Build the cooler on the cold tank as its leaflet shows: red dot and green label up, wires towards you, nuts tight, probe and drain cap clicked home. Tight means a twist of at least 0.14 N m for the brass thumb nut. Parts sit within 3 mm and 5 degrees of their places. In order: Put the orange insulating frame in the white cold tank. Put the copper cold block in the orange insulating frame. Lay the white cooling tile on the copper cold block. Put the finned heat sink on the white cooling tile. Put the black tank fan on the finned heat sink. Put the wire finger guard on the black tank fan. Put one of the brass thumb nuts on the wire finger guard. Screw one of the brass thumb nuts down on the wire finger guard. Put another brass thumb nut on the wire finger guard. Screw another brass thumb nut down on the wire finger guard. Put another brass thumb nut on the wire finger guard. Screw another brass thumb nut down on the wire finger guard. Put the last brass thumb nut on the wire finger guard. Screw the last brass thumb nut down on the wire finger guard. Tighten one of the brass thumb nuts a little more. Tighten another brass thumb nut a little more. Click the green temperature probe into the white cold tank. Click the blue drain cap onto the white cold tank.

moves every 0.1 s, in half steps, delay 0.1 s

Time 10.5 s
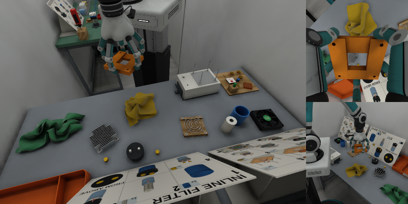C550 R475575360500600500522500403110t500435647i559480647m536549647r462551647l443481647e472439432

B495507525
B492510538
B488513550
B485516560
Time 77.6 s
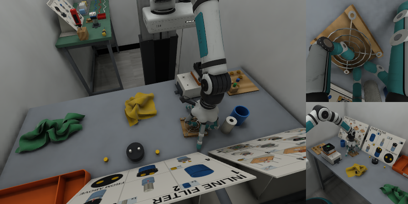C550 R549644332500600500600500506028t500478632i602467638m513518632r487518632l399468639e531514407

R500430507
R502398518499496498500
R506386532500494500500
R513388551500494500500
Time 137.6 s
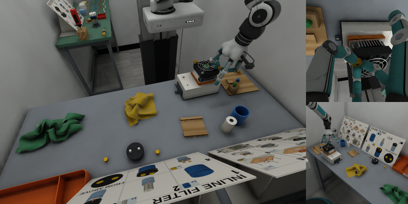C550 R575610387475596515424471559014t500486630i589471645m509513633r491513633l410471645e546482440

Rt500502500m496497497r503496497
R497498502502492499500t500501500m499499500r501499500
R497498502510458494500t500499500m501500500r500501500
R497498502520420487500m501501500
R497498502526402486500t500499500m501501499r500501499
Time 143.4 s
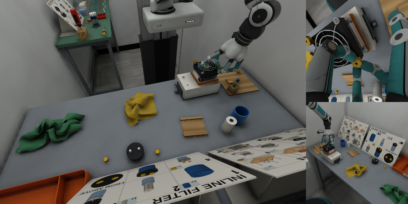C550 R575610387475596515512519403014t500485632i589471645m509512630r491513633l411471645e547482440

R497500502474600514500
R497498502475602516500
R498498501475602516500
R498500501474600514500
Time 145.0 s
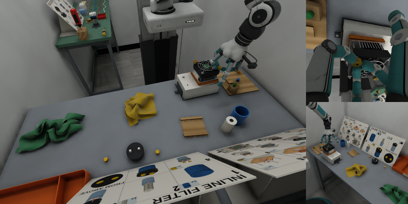C550 R575610387475596516408471528017t500485630i589471645m510514634r489514633l411471645e547482439

R497498502525398484500t500497501m502502500r499502500
R497498502525400484500t500497500
R497498502525400484500
R498498501527400483500t500499500i504499498r499501500l496499498
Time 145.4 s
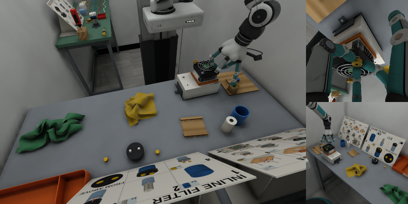C550 R575610387475596515413485454022t500482630i589471645m512516634r488516633l411471645e546482440

R498498501527398483500t500500501i513496492m500501499r500501499l488496493
R498498501525398484500t500499501i515495491m500500499r500500499l487495492
R498498501525400484500t500499501i515495490l487495492
R498498501525400484500t500499501i511497492l489496492
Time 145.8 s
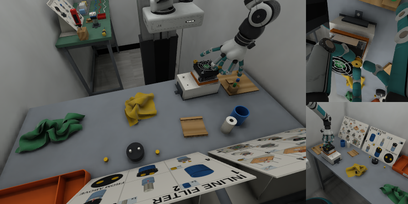C550 R575610387475596515468507406023t500481631i604466637m512516633r488516633l397467637e546482440

R498498501526400486500i508498493l491497492
R497498502526400486500i506498495l494498494
R498498501525400484500
R498498501527400483500
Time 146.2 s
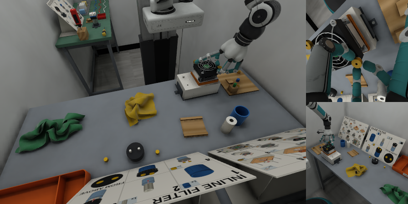C550 R575610387475596515540524412024t500480632i613463629m512516633r488516633l389464630e546482440

R497498502527400483500
R497498502525398484500
R498498501525398484500
R498498501525400484500
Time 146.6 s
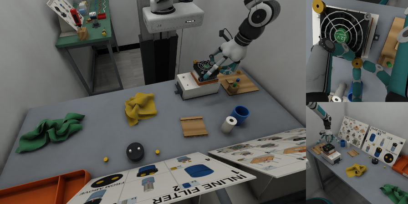C550 R575610387476596515591528469024t500480632i613463629m512516633r488516633l388463629e546482440

R498498501525400484500
R497498502525400484500
R497498502526400486500
R497498502526400486500
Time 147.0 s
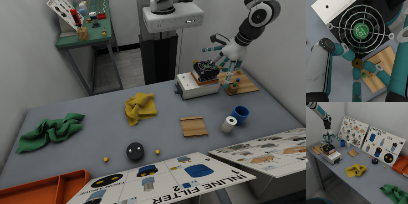C550 R575610387475596516589516543024t500480632i613463629m512516633r488516633l388463629e546482439

R498498501525398484500
R498498501525398484500
R497498502525400484500
R497498502525400484500
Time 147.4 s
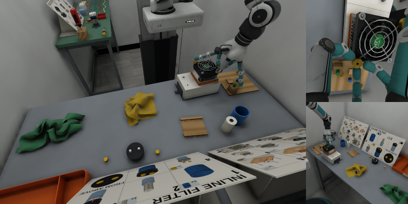C550 R575610387475596515536494593024t500480632i613463629m512516633r488516633l388463629e547482440

R498498501525400484500
R498498501525400484500
R498498501522416486500t500502501m498498500r502498500l499500500
R497498502512454493500t500504501m497496500r503496500
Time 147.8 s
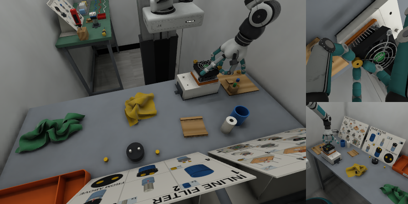C550 R575610387475596515467477591023t500481632i613463629m511516633r488516633l387463629e546482440

Rt500505500m497496500r503496500
Rt500505500m497496500r503496500
Rt500501498m499499498r501499498l501500501
Rt500503497i497501502m498497497r502498497l503501503
Rt500505495i494502506m497496495r503496495l506502506
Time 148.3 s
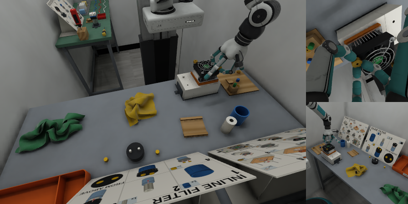C550 R575610387475596515461476589016t500484633i613463629m510513633r490513633l387463629e546482440

R498498501497516502500i494502505l507502506
R498498501486554509500t500506496i494502505m496495496l507502506
R498496501477586512500i494502505l506502505
R498496501474598514500i494502505l506502505
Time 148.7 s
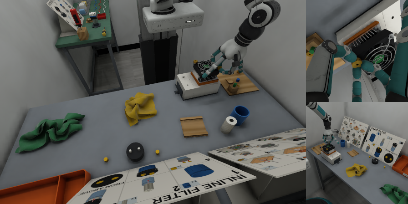C550 R575610387475596515486481597015t500485632i605465635m510513632r491513631l395466636e546482440

R498496501475600516500i494502504r503496498
R498498501475600516500i495502503
R498498501474600514500
R498498501472602515500i495502503
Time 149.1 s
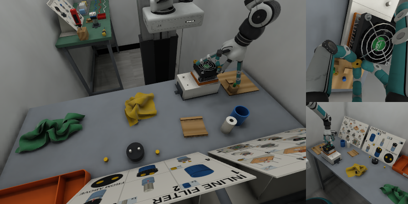C550 R575610387475596515557501582014t500485632i598468641m510512632r492512631l400467640e546482440

R498498501473602517500t500506495i494502503
R498498501475600516500
R496498500475600516500t500507494i496501502r501497499
R496498500475602516500i496501502m495498498
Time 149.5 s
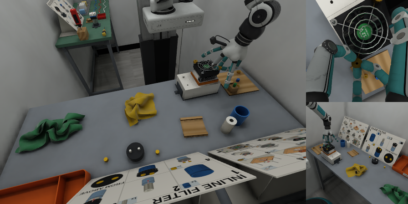C550 R575610387475596515596521520014t500484633i592470644m510511631r492512631l400467640e546482440

R497498502475602516500
R497498502475600516500
R497498502473600517500
R497500502473600517500
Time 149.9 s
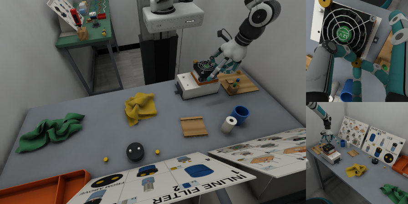C550 R575610387475596516579529447014t500484633i589471645m509511631r491512631l400467640e546482440

R497500502474600514500
R497500502474600514500
R497500502475602516500m497498500
R497500502475602516500
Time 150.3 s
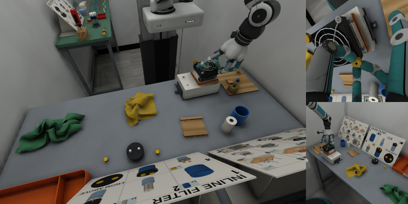C550 R575610387475596515518520404014t500485632i589471645m508512630r490512632l400467640e546482440

R497500502475600516500
R497500502474600514500r503495496
R497500502474600514500
R497498502475602516500
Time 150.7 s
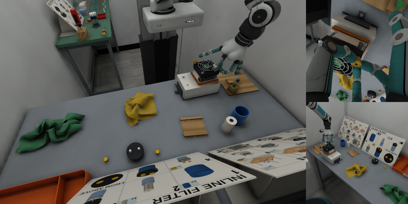C550 R575610387476596515446500416014t500486631i589471645m508512631r490513633l400467640e546482440

R497498502475602516500
R496500500473600517500
R496500500473600517500
R496500500475600516500t500505497m495497496r504494495
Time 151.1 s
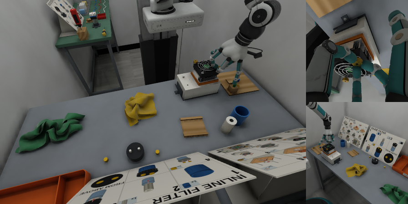C550 R576610387475596515405479476015t500486631i589471645m510513633r490513633l400467640e547482440

R496500500474600514500
R497500502472602515500
R497500502478582514500t500502499m497498498r502497498
R497500502490542506500t500500501m500499500r501500500
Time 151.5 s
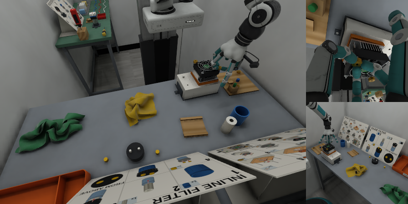C550 R575610387475596515418471549014t500486630i589471645m509513633r490512632l400467640e546482439

R497500502502492499500t500499500m501500500r500501500
R497498502514442491500m501501500
R497500502522410486500t500499500r500501500
R497500502525400484500t500498501m501501500r500501500
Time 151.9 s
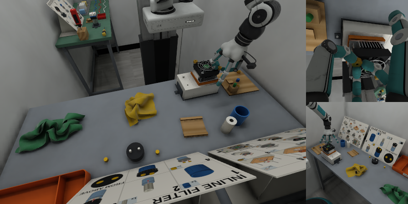C550 R575610387475596515410471534017t500485630i589471645m511514633r489514633l400467640e546482440

R497498502527398483500t500497501m501502500r499502500
R497498502528398485500t500497500r499502499
R498498501525400484500
R498498501525400484500i504499498m501501500l498499498
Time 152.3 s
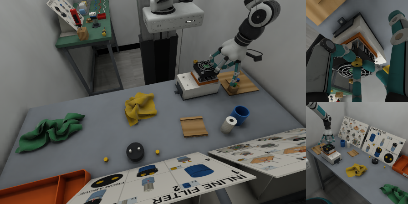C550 R575610387475596516411483458022t500482631i589471645m512515633r488516632l400467640e546482439

R498498501525400484500t500500501i513496492l493498495
R498498501525400484500t500499502i515495491l490497492
R498498501525400484500i515495490l491497493
R498498501526398486500i512496491m500500499l494498494
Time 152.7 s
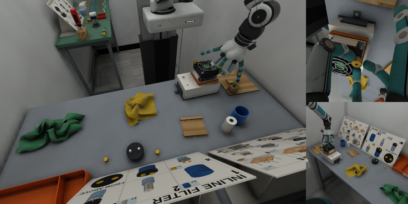C550 R575610387475596515462505408024t500481632i602467638m512516633r488516632l393465634e546482440

R498498501528398485500i508498493
R498498501527400483500l497499497
R497498502525400484500i503499497
R497498502525400484500
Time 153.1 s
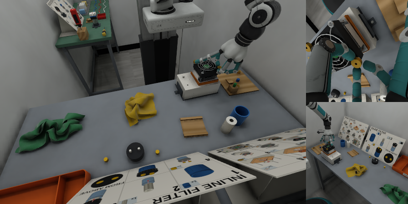C550 R575610387476596515535524410024t500480632i611464630m512516633r488516632l391464633e546482439

R498498501525400484500
R498498501525400484500l496499496
R497498502525400484500
R497498502526398486500
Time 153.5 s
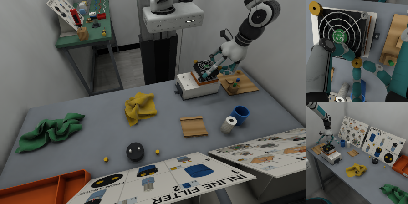C550 R575610387476596515588528463024t500480632i613463629m512516632r488516632l389464631e546482440

R498498501526398486500
R498498501525400484500
R497498502525400484500
R497498502525400484500
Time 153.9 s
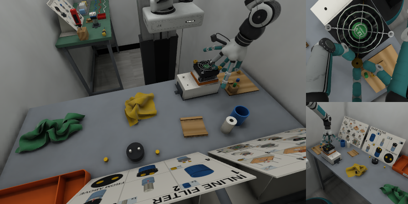C550 R575610387475596515591517538024t500480632i613463629m512516632r488516632l389464631e546482440

R498498501525400484500
R498498501525400484500
R497498502526400486500
R497498502526398486500
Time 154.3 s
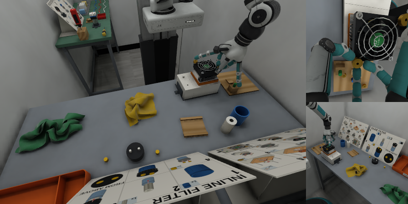C550 R575610387475596515541496591024t500480632i613463629m512516632r488516632l389464631e547482439

R498498501527398483500
R498498501527400483500
R497498502520424487500t500503500m498498500r502498500l498499498
R497498502508462495500t500505500m497496500r503497500
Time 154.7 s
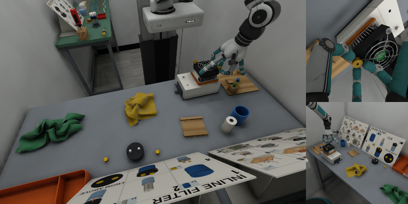C550 R575610387475596516470477592024t500480632i613463629m512516632r488516632l389464631e547482439

Rm497496500r503497500
Rt500504500m497496500r503496500
Rt500501499m499499499r500499500
Rt500503497i497501503m498497497r501498498l501500500
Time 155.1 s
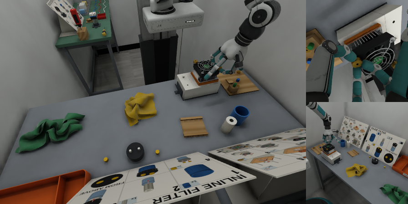C550 R575610387475596515461476589016t500484633i613463629m510513634r490513633l389464631e547482440

Rt500506495i495502505m496496495r503496496l504501503
R498498501494522501500i494502505m496495495r503496496l506502505
R498498501484562508500t500506496i494502505m496495496r503495496l505502504
R498498501478590514500i494502505l503501503
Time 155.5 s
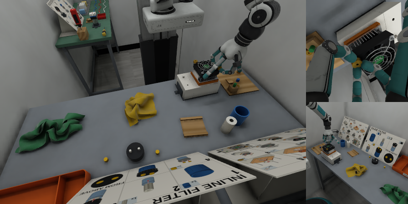C550 R575610387475596515480480596015t500485632i607465634m510512632r491513632l398467638e546482440

R498498501475600516500i494502505r503496497l502501501
R498498501472602515500i494502504l501500500
R498496501472602515500i494502504l502501501
R498496501475600516500i494502504l505502503
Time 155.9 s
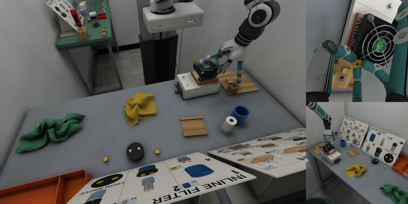C550 R575610387475596515553500585014t500485632i599468640m510512632r492513631l401468640e546482440

R498498501475600516500t500506495i493502504l506502504
R498498501475600516500
R498498501474600514500t500507495m495497497r501497500l504501502
R497498502472602515500i497501501l501500501
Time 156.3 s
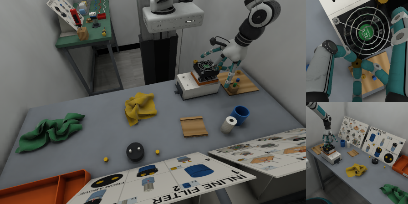C550 R575610387476596515594520526014t500485633i593470643m510511631r492512630l406470644e546482439

R497498502473602517500
R497498502475600516500t500508493i497501501m495498498l501500500
R497500502475600516500l498499498
R497500502475602516500
